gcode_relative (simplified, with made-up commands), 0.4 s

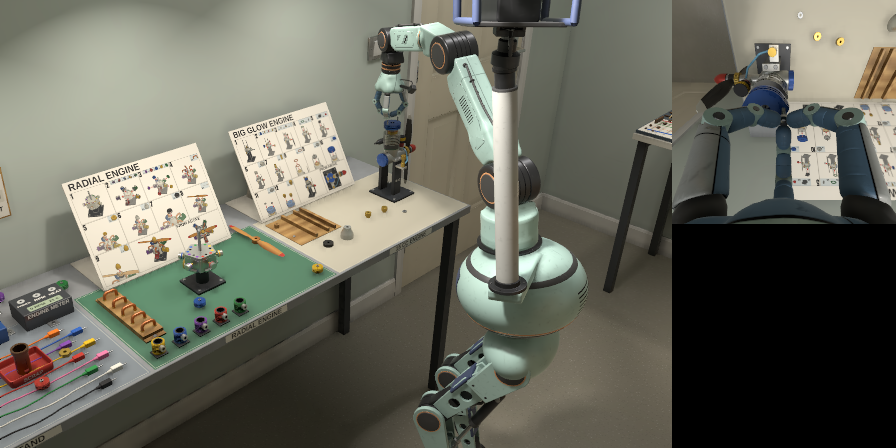R 458 -371 1080, 0 0 -100, 74 67 0, 9, tips 0 -13 132, 11 6 131, -11 5 132. Base. Camera -357 1651 1871, 39 -79 -48, -89 -45 2

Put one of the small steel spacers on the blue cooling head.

G91 G1 X1.1 Y-0.8 Z-11.6 A0.0 B0.0 C0.0 S0.0
